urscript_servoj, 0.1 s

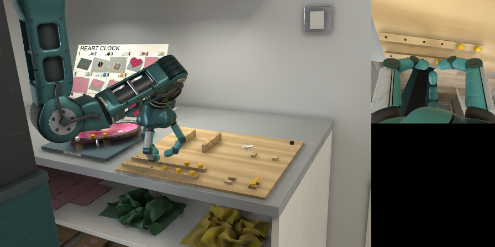R joints 24 -9 117 43 -107 97, 320 -29 907, 0 1 -100, -31 -95 -1, 21, tips 0 -19 136, 16 9 136, -16 9 137. Torso joints 800. Base. Camera -411 -641 1314, 77 55 -32, 56 -82 -7
servoj([0.4220, -0.1640, 2.0394, 0.7437, -1.8727, 1.6923])
rq_move(220)
set_thumb([0.000, -0.019, 0.136])
set_index([0.016, 0.009, 0.136])
set_middle([-0.016, 0.009, 0.137])
set_torso([0.800])
set_base([0.000, 0.000, 0.0000])

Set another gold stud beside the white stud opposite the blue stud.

servoj([0.4729, -0.1688, 1.9620, 0.7207, -1.8200, 1.6188])
rq_move(219)
set_thumb([0.000, -0.019, 0.137])
